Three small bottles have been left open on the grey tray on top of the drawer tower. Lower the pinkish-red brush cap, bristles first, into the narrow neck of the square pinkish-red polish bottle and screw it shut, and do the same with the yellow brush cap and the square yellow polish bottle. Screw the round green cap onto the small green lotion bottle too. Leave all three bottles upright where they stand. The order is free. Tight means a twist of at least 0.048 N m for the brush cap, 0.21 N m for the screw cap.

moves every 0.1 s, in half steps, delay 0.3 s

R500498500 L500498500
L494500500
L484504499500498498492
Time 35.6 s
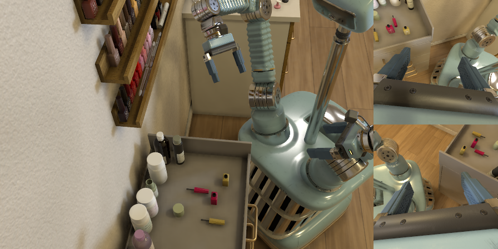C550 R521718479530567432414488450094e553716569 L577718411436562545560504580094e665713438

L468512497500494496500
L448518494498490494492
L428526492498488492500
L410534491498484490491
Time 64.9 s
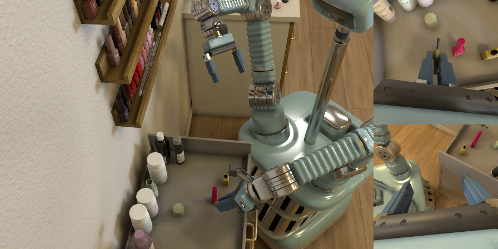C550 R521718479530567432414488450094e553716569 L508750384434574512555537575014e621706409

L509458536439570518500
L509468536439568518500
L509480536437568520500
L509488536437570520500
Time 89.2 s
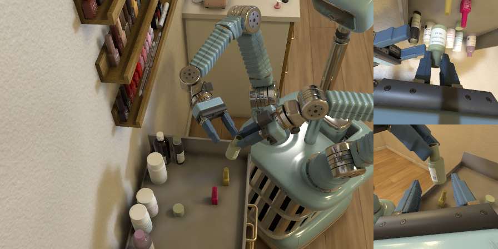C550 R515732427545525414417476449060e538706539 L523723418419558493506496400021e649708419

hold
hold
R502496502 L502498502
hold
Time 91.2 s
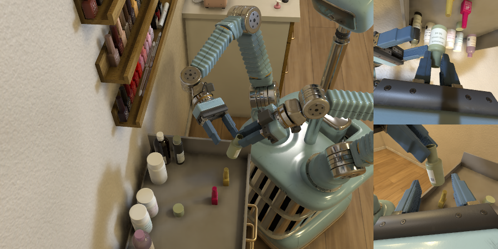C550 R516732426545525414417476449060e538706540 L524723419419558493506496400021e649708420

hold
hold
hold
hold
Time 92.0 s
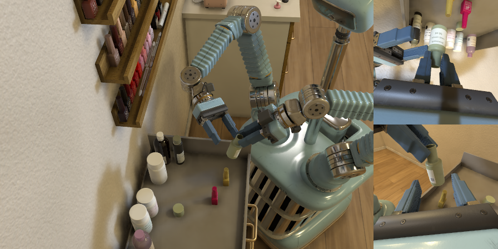C550 R516732426545525414417476449060e538706539 L524723419419558493506496400021e649708420

R523510459
R523508463
R517504473
R511502484
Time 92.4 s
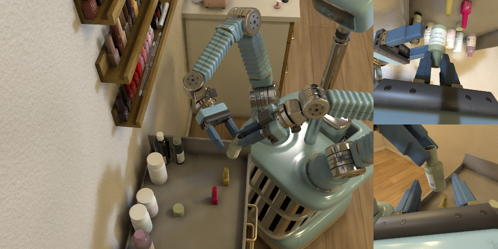C550 R519733421546525415418476449060e537705535 L524723419419558493506496400021e649708420

hold
hold
hold
R502496502500500500469
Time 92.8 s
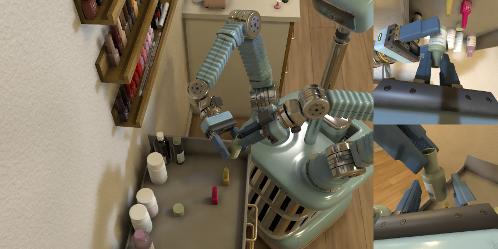C550 R522735415546525415418476449060e537705531 L524723419419558493506496400021e649708420

hold
R502498500
R500498500
hold
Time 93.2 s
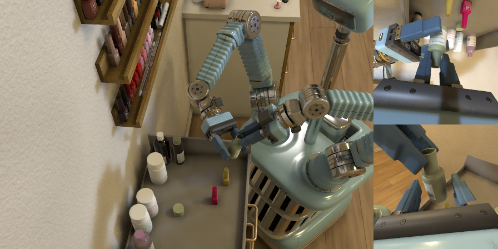C550 R522735415546525415418476449060e537705531 L524723419419558493506496400021e649708420

hold
R502498502500500500493
hold
R502496502500500500504
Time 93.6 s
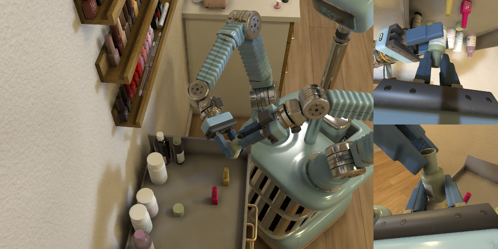C550 R522735414546525415418476449035e537705531 L524723419419558493506496400021e649708420

hold
hold
hold
hold
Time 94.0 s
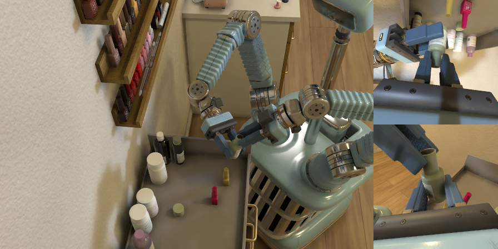C550 R522735415546525415418476449035e537705531 L524723419419558493506496400021e649708420

hold
L500498502498500500515
hold
hold
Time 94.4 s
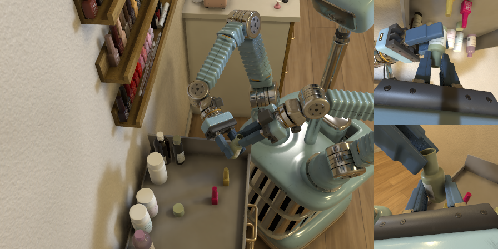C550 R522735415546525415418476449035e537705531 L524723419419558493506496400021e649708420

hold
L506494502
L514488504
L520480501
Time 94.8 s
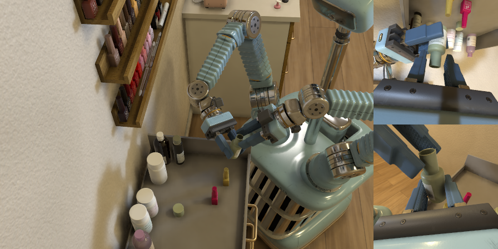C550 R522735415546525415418476449035e537705531 L524723419419558492506496400036e649708420

L520472497
L512464488502502498503
R500498500 L495460478502502494500
L471460467502502490505
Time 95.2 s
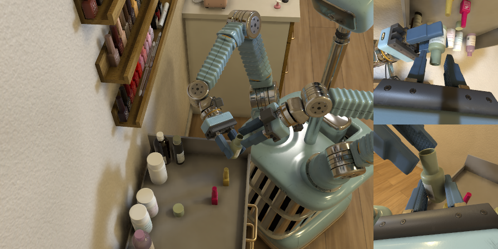C550 R522735415546525415418476449035e537705531 L526721419419558492506496400036e651708420

L445464456502502490500
L428472448502504490500
L424486448502504490500
L428506452502504490504
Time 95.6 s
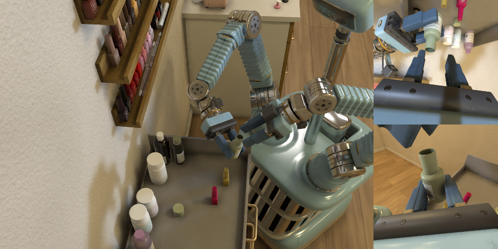C550 R522735414546525415418476449035e537705531 L525714415421561494505496400041e646707418

L434528454500502490500
L441550458500502492500
L447568462502502494500
L449580466502502494503
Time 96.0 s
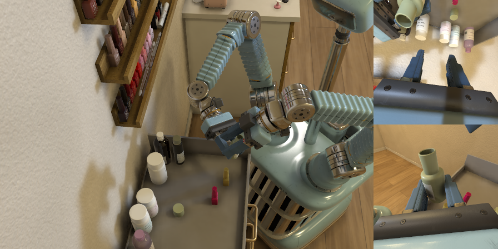C550 R522735414546525415418476449035e537705531 L510712404426568497502498400045e626705414

L451584466500502492500
L451584468500502492500
L451584468502502494500
L453582470502502494500
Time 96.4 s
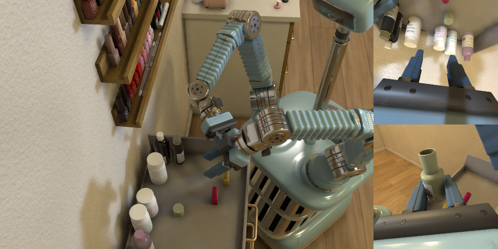C550 R522735414546525415418476449035e537705531 L496728395431572499499499400048e611706410

L459580475
L467570485500500498503
L476558493500500498500
L484544497
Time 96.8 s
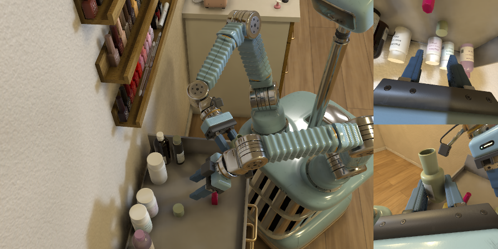C550 R522735414546525415418476449035e537705531 L486745389435576501498499400048e601710406

L490528498
L496514500
hold
hold
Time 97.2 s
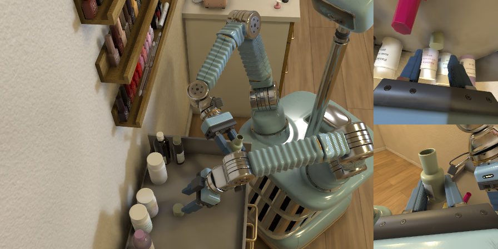C550 R522735414546525415418476449035e537705531 L481756387436577501498500400051e597712404

hold
hold
hold
L498504502
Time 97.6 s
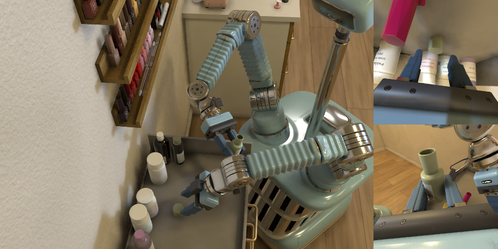C550 R522735414546525415418476449035e537705531 L481759387436577501498500400051e597712404

L494512502
L488526500
L484534501
L482536501
